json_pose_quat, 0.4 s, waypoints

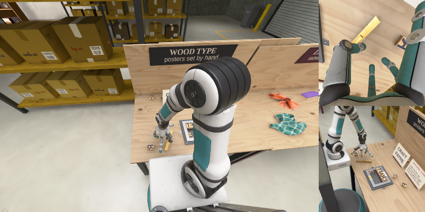R 353 116 79, 0 -1 -100, 54 84 -1, 56, tips 0 -36 147, 113 -37 129, 21 29 146, -21 29 147, -112 -37 130. Base. Camera 18 179 835, 64 -7 -77, -11 -99 0
{"arm": {"position": [0.353, 0.116, 0.079], "rotation": [0.003, 0.279, 0.960, -0.006], "gripper": 0.056, "thumb": [0.000, -0.036, 0.147], "index": [0.113, -0.037, 0.129], "middle": [0.021, 0.029, 0.146], "ring": [-0.021, 0.029, 0.147], "little": [-0.112, -0.037, 0.130]}, "base": [0.000, 0.000, 0.000]}

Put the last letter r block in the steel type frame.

{"arm": {"position": [0.303, 0.216, 0.064], "rotation": [-0.002, 0.046, 0.999, -0.001], "gripper": 0.057, "little": [-0.114, -0.037, 0.128]}}
